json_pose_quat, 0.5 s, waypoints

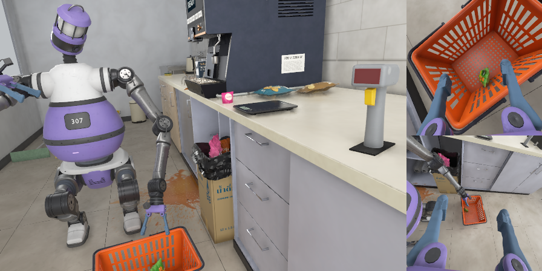R 422 -100 933, 17 83 -53, 98 -21 -2, 100. L 512 289 281, 54 -20 -82, -35 -94 0, 100. Camera 1588 271 1034, -93 24 -29, 27 96 -7
{"right": {"position": [0.422, -0.100, 0.933], "rotation": [0.311, -0.684, -0.546, -0.369], "gripper": 0.100}, "left": {"position": [0.512, 0.289, 0.281], "rotation": [0.052, 0.939, -0.167, 0.295], "gripper": 0.100}}

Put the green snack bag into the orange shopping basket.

{"right": {"position": [0.422, -0.100, 0.932]}, "left": {"position": [0.513, 0.289, 0.361], "rotation": [0.052, 0.942, -0.170, 0.283]}}
